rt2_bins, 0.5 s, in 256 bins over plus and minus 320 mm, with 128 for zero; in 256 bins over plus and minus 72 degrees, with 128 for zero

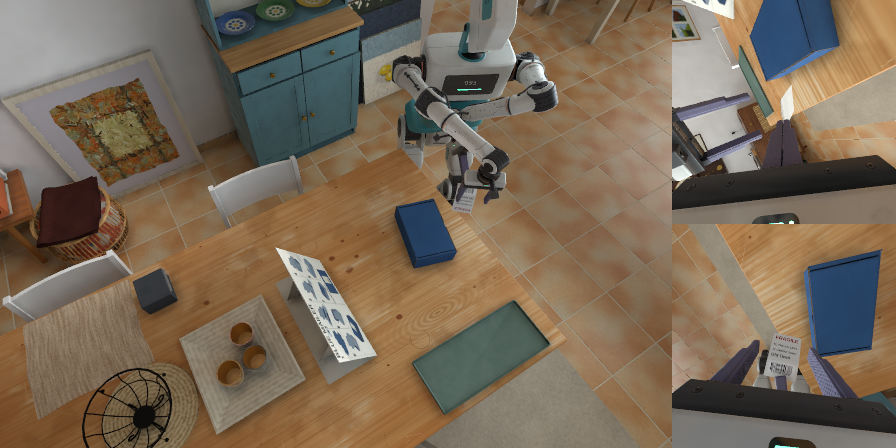R 558 -26 204, -13 2 -99, -14 -99 0, 90. L 465 -18 175, 84 14 -53, -54 8 -84, 0. Base. Camera 1361 -536 1429, -50 0 -86, 3 100 -1

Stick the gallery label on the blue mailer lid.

0 136 86 127 127 129 71 76 154 96 128 130 127 62 255 128 128 128
